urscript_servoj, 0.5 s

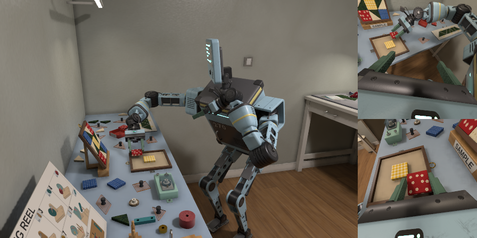R joints -52 124 77 93 -48 31 -50, 645 -205 42, 42 73 -54, 87 -50 -1, 56. L joints 108 28 -34 136 -97 84 29, 391 18 248, 27 -80 -54, -94 -34 3, 110. Torso joints 256. Base. Camera 1348 874 637, -65 -69 -31, -73 69 0
servoj([-0.9048, 2.1577, 1.3494, 1.6263, -0.8388, 0.5361, -0.8701]) # right
rq_move(125) # right
servoj([1.8768, 0.4862, -0.5900, 2.3787, -1.6870, 1.4746, 0.5121]) # left
rq_move(0) # left
set_torso([0.256])
set_base([0.000, 0.000, 0.0000])

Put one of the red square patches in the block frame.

servoj([-0.9071, 2.1789, 1.3327, 1.6035, -0.8031, 0.5290, -0.9110]) # right
rq_move(139) # right
servoj([1.8805, 0.4852, -0.5888, 2.3775, -1.6849, 1.4757, 0.5132]) # left
set_torso([0.255])
